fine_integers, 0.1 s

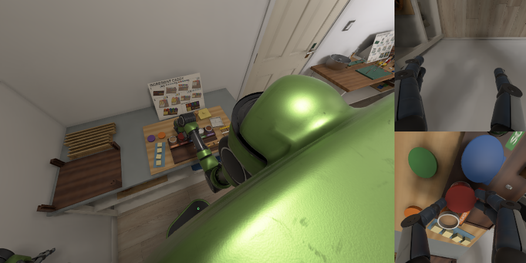R 525 -333 82, -1 2 -100, -99 -11 1, 50, tips 0 -34 144, 12 33 146, -12 33 146. L 407 530 84, 11 8 -99, -86 50 -6, 126, tips 0 75 145, 12 -74 147, -12 -74 147. Base. Head -45 55. Camera 84 -50 871, 40 -40 -82, -70 -71 0
52529,-33292,8186,-23350,20954,324,4961,0,-3353,14439,1151,3333,14620,-1152,3302,14618,40657,52993,8373,-15037,25993,194,12610,0,7518,14543,1152,-7408,14653,-1152,-7408,14653,0,0,0,-7800,9639

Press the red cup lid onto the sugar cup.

52432,-33280,7340,-23351,20952,339,3470,0,-214,13370,1152,654,13839,-1152,620,13834,40672,52983,8392,-15036,25992,203,12610,0,7520,14542,1151,-7410,14652,-1152,-7410,14652,-2,0,0,-7798,9639
